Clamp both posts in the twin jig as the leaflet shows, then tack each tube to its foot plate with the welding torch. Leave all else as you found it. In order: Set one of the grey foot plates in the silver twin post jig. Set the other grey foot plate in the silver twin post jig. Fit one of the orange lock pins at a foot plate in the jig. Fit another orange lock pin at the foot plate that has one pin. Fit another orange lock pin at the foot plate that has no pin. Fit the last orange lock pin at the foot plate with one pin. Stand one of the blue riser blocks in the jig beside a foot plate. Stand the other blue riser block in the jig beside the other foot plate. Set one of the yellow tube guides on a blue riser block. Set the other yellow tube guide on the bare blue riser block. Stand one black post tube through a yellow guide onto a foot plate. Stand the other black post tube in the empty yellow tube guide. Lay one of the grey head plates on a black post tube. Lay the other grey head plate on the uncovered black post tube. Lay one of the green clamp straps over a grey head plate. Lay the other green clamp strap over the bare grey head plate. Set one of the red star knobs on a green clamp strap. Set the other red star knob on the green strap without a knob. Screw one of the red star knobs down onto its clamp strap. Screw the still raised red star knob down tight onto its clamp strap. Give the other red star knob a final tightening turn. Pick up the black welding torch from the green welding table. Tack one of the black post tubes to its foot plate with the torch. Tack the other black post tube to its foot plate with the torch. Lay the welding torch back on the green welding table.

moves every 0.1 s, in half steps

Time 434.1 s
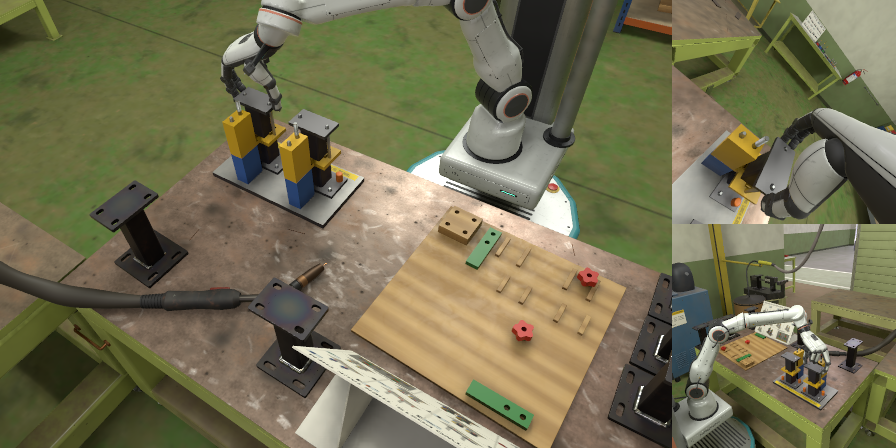C549 R442691521508599514417499556098t522507677i534626678m509626678r486561579l469560572e563637534

hold
hold
R503502501t500527498i499486500m500486498
Rt500510500i500495500m500495500
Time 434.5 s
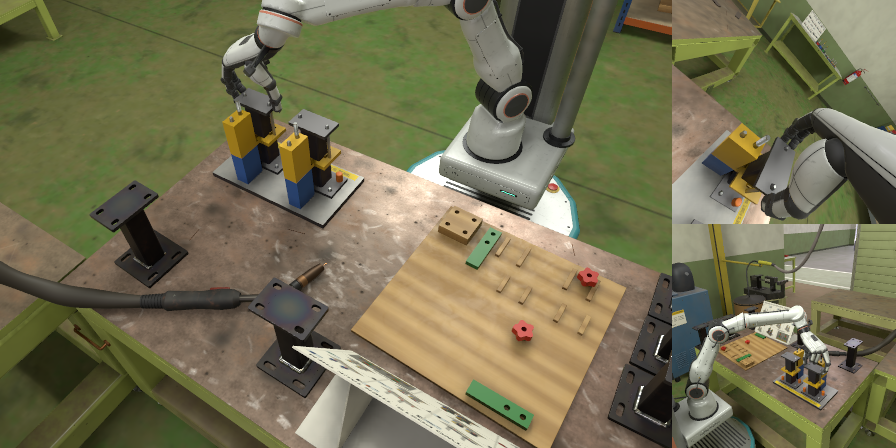C549 R442691521508599513417499556098t521507677i534626678m509626678r486561579l469560572e563637534

Rt500499500i500501500m500501500
Rt500499500i500501500m500501500
Rt500499500i500502500m500502500
Rt500498500i500502500m500502500
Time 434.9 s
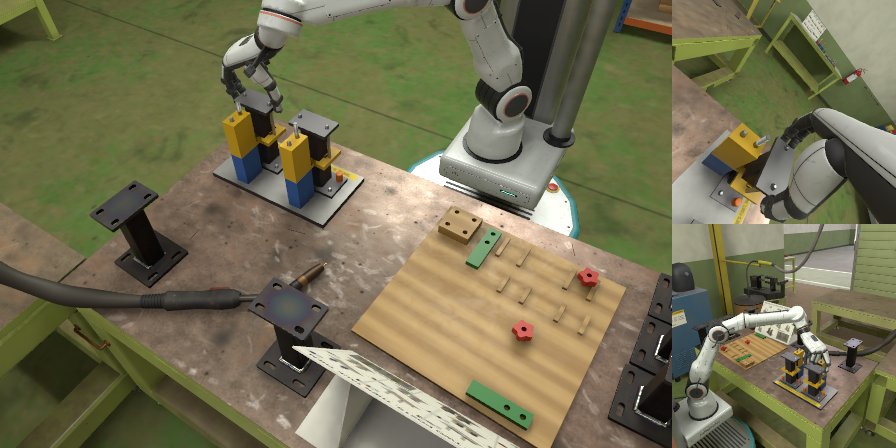C549 R442691521508599513417499556102t521505676i534629678m509629678r486561579l469560572e563637534

Rt500494500i500505500m500505500r500499501l500499501
Rt500492500i500507500m500507500r500498506l501498505
Rt500494500i500505500m500505500r500498505l501498504
Rt500498500i500501500r500498509l501498507
